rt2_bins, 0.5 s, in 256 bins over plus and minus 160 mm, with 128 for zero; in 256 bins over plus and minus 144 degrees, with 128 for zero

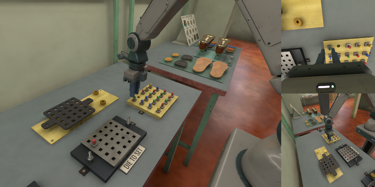R 563 -102 64, 0 1 -100, 10 -100 -1, 22. Base. Camera 208 360 448, 48 -69 -55, -78 -62 9

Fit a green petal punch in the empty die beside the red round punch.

0 129 124 112 128 128 128 204 128 128 128
